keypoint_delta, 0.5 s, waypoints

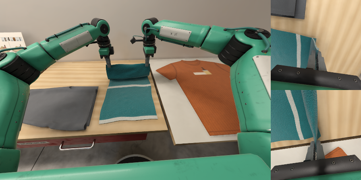R 77 311 547, 1 100 -1, -7 1 100, 5. L -172 311 532, 0 100 0, -5 0 100, 5. Base. Camera 588, 0 72 70, 100 0 0

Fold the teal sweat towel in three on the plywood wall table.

R502526470501500497500500506 L502525470500501506501501497 B500500500
